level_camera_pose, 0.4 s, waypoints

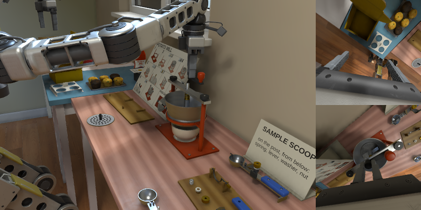R 109 260 870, 0 100 0, 7 0 -100, 19. L -525 195 1404, 0 100 0, 74 0 -67, 110. Base. Camera 494, 0 39 92, 100 -1 0
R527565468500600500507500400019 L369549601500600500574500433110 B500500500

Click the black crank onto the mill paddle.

R526565466500600500508500400000
